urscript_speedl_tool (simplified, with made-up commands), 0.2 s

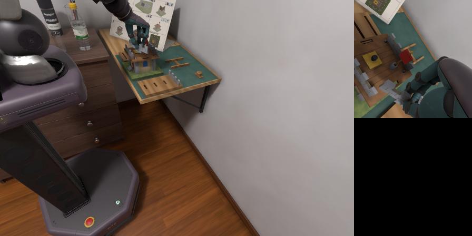R -136 327 721, 8 100 -4, 59 -1 81, 2, tips 15 37 124, 24 54 126, 6 54 125, -10 42 56, -22 41 51. Base. Camera 1293, 6 73 68, 100 -9 0

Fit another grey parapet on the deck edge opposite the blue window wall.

speedl(in_tool([0.028, 0.021, -0.022, 0.00, -0.01, -0.23]), a=5)
rq_move(255)
set_thumb([0.000, 0.000, 0.000])
set_index([0.000, 0.000, 0.000])
set_middle([0.000, 0.000, 0.000])
set_ring([0.000, 0.000, 0.000])
set_little([0.000, 0.000, 0.000])
set_base([0.000, 0.000, 0.00])
